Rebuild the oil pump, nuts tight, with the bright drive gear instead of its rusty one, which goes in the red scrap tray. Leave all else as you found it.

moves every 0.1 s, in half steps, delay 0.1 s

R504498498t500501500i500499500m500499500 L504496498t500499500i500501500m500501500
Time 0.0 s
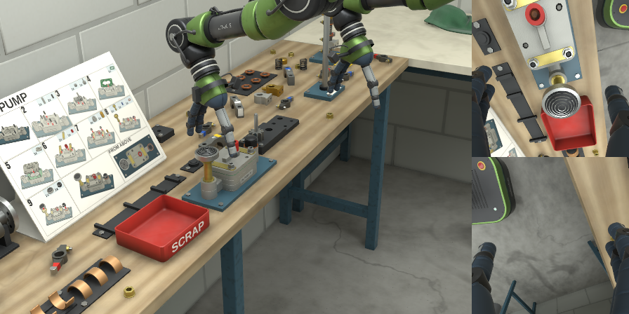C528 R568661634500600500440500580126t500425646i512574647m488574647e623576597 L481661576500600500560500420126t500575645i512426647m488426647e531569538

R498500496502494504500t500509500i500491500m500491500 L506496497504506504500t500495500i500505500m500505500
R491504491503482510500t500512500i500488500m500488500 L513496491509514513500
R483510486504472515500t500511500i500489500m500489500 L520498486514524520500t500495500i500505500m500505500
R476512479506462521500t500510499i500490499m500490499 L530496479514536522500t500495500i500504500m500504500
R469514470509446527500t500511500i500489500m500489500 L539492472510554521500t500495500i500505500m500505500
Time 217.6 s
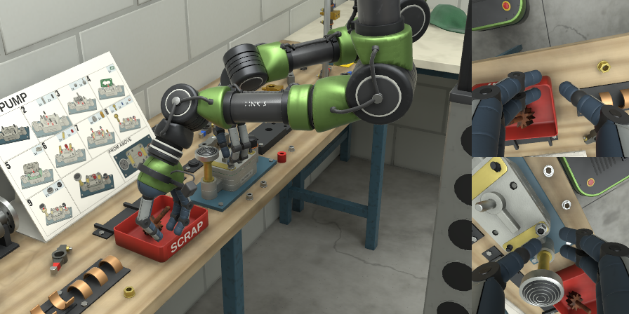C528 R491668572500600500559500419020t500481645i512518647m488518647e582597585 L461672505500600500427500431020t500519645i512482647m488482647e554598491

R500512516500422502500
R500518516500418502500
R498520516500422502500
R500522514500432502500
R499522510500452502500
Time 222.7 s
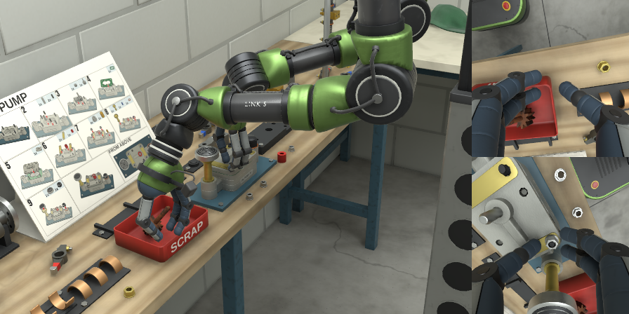C528 R491674576500600500556500417021t500481645i512519647m488519647e581597585 L461672505500600500427500431020t500519645i512482647m488482647e554598491

R502486498
R503474494i500499500
R504470480
R507474471
R507482473
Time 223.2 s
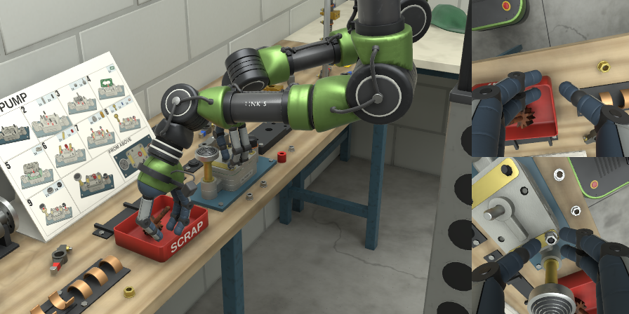C528 R491671574499600500556500417021t500480646i512518647m488519647e582597585 L461672505500600500427500431020t500519645i512482647m488482647e554598491

hold
R503494492
hold
hold
hold
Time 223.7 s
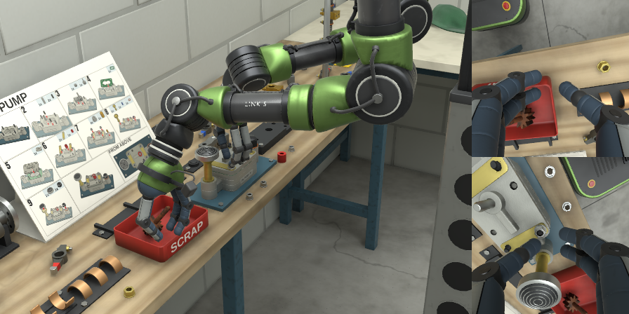C528 R491669571500600500556500417021t500480646i512518647m488519647e582597585 L461672505500600500427500431020t500519645i512482647m488482647e554598491

R502494504500486500500
R499490508500470500500
R498498514500444500500
R498510518500426500500
R500524522500420500500
R498528520500426502500
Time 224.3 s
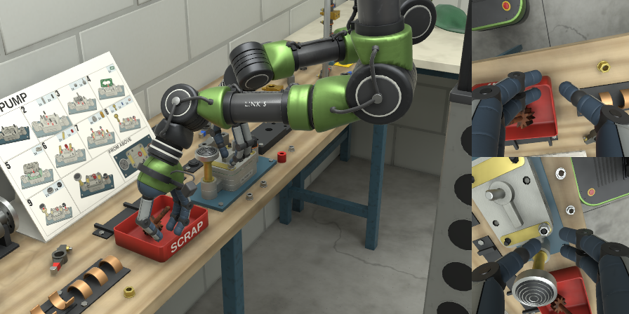C528 R491670573500600500577500437021t500480646i512518647m488519647e586598587 L461672505500600500427500431020t500519645i512482647m488482647e554598491

R498528514500448502500
R499524506
R502516502
R502510500500496500500
hold
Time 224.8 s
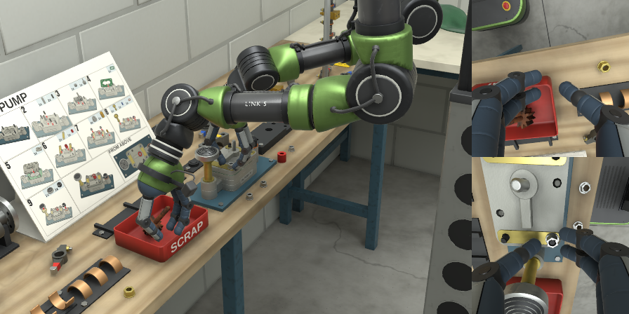C528 R490674575500600500592500460021t500480646i512518647m488519647e588598588 L461672505500600500427500431020t500519645i512482647m488482647e554598491

R502500500
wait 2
Rt500505500i500495500m500494500
hold
Rt500505500i500495500m500494500
Rt500506500i500495500m500494500
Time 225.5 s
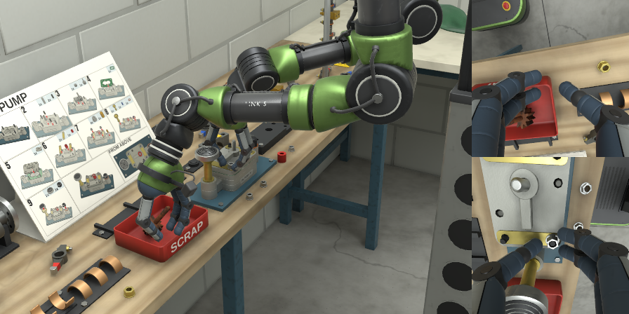C528 R490675575500600500592500461014t500484646i512515647m488514647e588598588 L461672505500600500427500431020t500519645i512482647m488482647e554598491

Rt500506500i500495500m500494500
Rt500506500i500495500m500494500
Rt500506500i500494500m500494500
Rt500506500i500494500
Rt500504498i500497498m500496498
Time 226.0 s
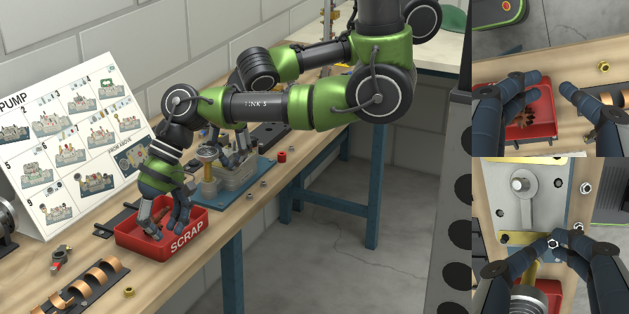C528 R490674575500600500592500461000t500491646i512509647m488507647e588598588 L461672505500600500427500431020t500519645i512482647m488482647e554598491

Rt500512495i500490496m500491496
Rt500518490i500485493m500486493
Rt500520489i500482492m500486493
hold
Rt500519490
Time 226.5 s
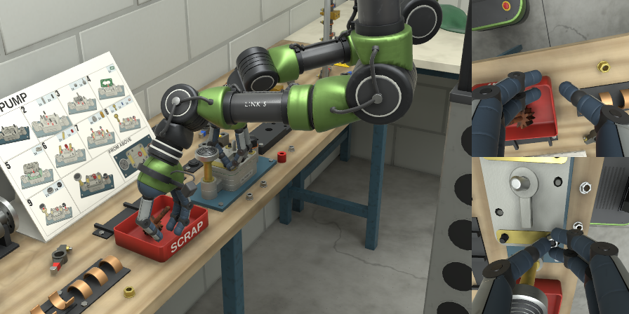C528 R490674575500600500592500461000t500492645i512509647m488505646e588598588 L461672505500600500427500431020t500519645i512482647m488482647e554598491

hold
hold
R506502503500526500500
R506502503500550500500
R506502503502572500500
R506500503502578500500
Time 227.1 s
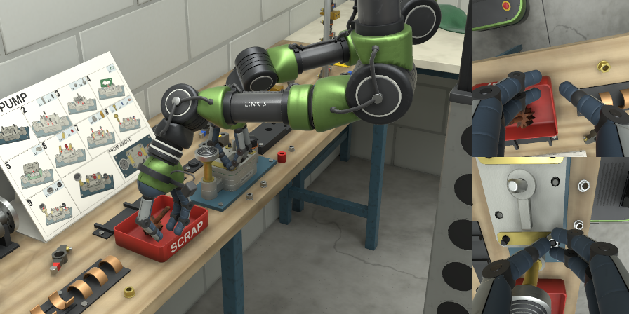C528 R490674575501600499586499449000t500491646i512509648m488505647e586598587 L461672505500600500427500431020t500519645i512482647m488482647e554598491

R506500503502560502500
hold
hold
hold
R504500500500504500500
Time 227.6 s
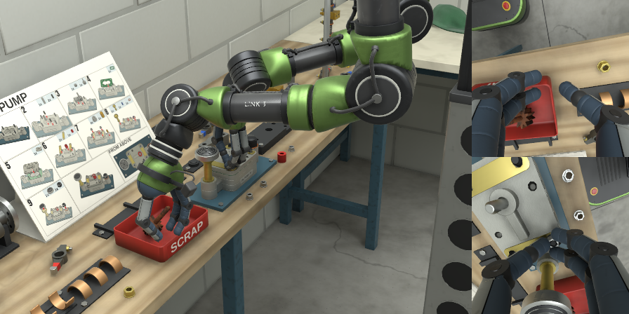C528 R490674576500600500567500425000t500491646i512510648m488505646e583597586 L461672505500600500427500431020t500519645i512482647m488482647e554598491

hold
hold
Rt500515493i500486494m500489495
Rt500505498i500495498m500496498
Rt500499500i500501500m500501500
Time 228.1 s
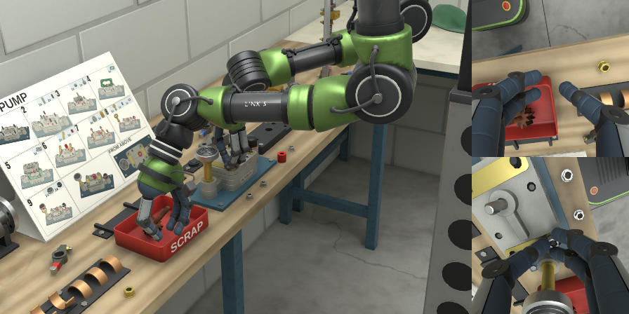C528 R490674576500600500566499425000t500491646i512510648m488505647e582597586 L461672505500600500427500431020t500519645i512482647m488482647e554598491

Rt500498500i500502500m500502500
Rt500497500i500504500m500503500
R504500500t500497500i500505500m500505500
Rt500491499i500510499m500513500
Rt500493499i500506499m500511500
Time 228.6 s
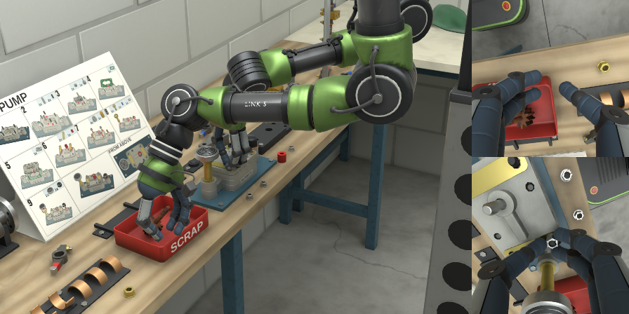C528 R490675575500600500565500424008t500487646i512514648m488509646e582597586 L461672505500600500427500431020t500519645i512482647m488482647e554598491

Rm500508500
R502498500t500499500m500503500
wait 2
R502496500i500499500
R502486498
R505474492
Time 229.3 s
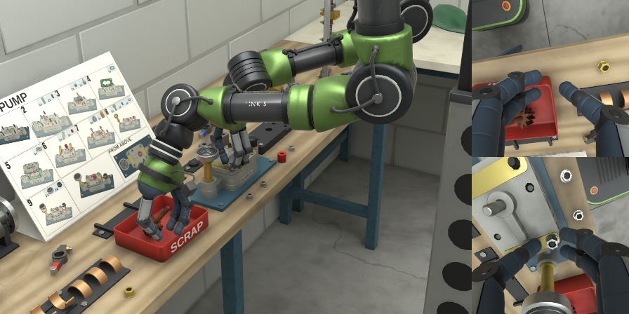C528 R490674576500600500565500424020t500481645i512518647m488518646e583597586 L461672505500600500427500431020t500519645i512482647m488482647e554598491

R508470481
R511472471
R509482473
hold
hold
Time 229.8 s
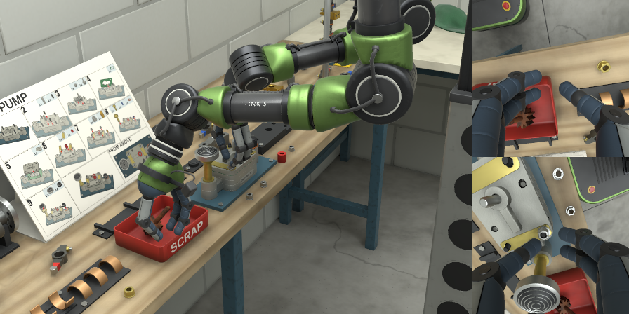C528 R492670572500600500565500424020t500481645i512518647m488518646e584597586 L461672505500600500427500431020t500519645i512482647m488482647e554598491

R502498498
hold
hold
R502492504
R501490508500502500500
R498496516500504500500
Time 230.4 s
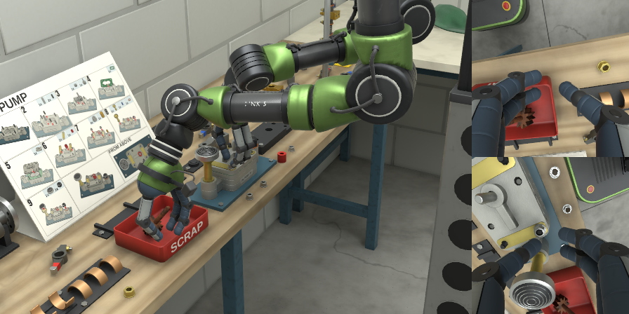C528 R491669571500600500565500424020t500481645i512518647m488518646e584597586 L461672505500600500427500431020t500519645i512482647m488482647e554598491

R498510520
R498522522500504500500
R498528520500504500500
R498528514
R501524508
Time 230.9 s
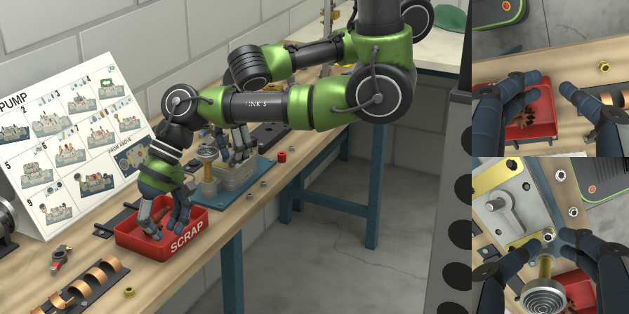C528 R491672575500600499563499423020t500481645i512518647m488518646e582597586 L461672505500600500427500431020t500519645i512482647m488482647e554598491

R502516504
hold
hold
R502500500
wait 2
Rt500505500i500495500m500495500
hold
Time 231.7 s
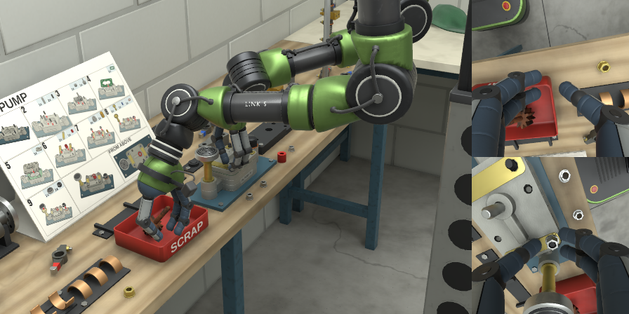C528 R491675576500600500563500422020t500481645i512518647m488518646e582597586 L461672505500600500427500431020t500519645i512482647m488482647e554598491

Rt500505500i500495500
Rt500505500i500494500m500495500
Rt500505500i500495500m500495500
Rt500505500i500494500
Rt500505500i500494500m500495500
